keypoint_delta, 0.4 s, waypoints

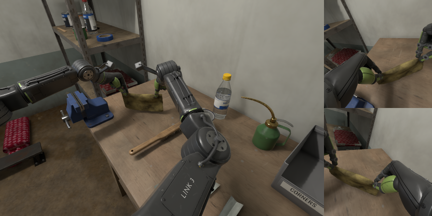R -39 410 665, -28 95 17, 19 -11 97, 0, tips 15 38 125, 16 52 126, 7 45 63, -10 43 56, -22 42 51. L -189 412 689, 40 92 3, -18 11 -98, 0, tips 16 -40 126, 16 -53 126, 6 -45 63, -10 -43 56, -22 -42 51. Camera 529, -2 60 80, 100 4 0

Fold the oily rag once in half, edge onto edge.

R490528451504498516504495516t500514495i502489496m500500500r500500500l501499501 L490526449503500517503497517t500486495i502513495m500501501r500500500l501501500
